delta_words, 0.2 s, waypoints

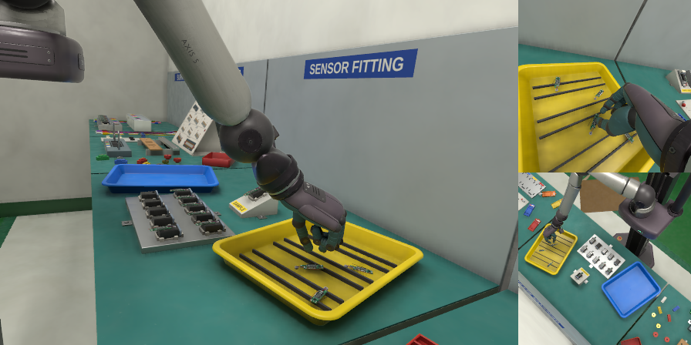R 116 243 514, 8 96 27, 100 -6 -7, 1, tips 15 35 124, 16 59 125, 6 44 74, -10 40 66, -21 39 59. Base. Camera 1096, 2 23 97, 100 -7 0

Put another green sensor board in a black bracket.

R left 1 down 2 open 2t500498500i500501500m500500500r500500501l500500500 B500500500
